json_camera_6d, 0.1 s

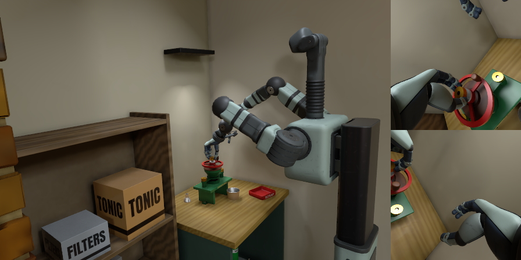R 165 65 1629, 6 98 18, -92 -2 39, 46, tips 12 10 105, 20 69 105, 5 68 105, -9 34 55. L 88 143 1470, 3 98 17, 75 9 -66, 21, tips 13 -22 104, 20 -55 105, 5 -56 105, -8 -34 51. Base. Camera 639, -5 -98 -18
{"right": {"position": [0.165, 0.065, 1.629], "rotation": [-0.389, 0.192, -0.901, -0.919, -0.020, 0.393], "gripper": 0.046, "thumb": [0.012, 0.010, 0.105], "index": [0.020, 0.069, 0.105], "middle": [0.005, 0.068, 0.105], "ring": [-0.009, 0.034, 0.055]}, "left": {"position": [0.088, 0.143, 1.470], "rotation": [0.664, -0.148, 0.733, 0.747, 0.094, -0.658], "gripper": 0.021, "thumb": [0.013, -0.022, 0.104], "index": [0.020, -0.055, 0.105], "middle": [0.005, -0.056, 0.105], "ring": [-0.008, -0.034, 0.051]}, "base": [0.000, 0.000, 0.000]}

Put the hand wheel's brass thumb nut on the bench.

{"right": {"position": [0.165, 0.065, 1.629], "rotation": [-0.389, 0.192, -0.901, -0.919, -0.020, 0.393], "gripper": 0.046, "thumb": [0.012, 0.010, 0.105], "index": [0.020, 0.069, 0.105], "middle": [0.005, 0.069, 0.105], "ring": [-0.009, 0.034, 0.056]}, "left": {"position": [0.088, 0.140, 1.470], "rotation": [0.457, -0.167, 0.874, 0.889, 0.050, -0.455], "gripper": 0.006, "thumb": [0.015, -0.042, 0.098], "index": [0.019, -0.048, 0.103], "middle": [0.005, -0.045, 0.101], "ring": [-0.008, -0.034, 0.050]}, "base": [0.000, 0.000, 0.000]}
